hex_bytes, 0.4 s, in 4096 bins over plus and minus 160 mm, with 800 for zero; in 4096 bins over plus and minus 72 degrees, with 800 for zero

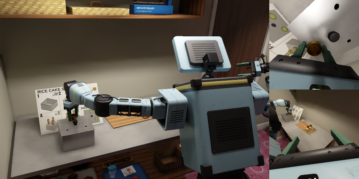R 709 406 1383, -90 25 35, 26 -34 90, 110. L -367 708 1224, 0 100 -1, -40 -1 -92, 56. Base. Camera 1642, 1 38 92, 100 -4 0

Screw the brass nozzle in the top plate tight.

8008008008008008000008008028057F37FE2CB7E8800800800
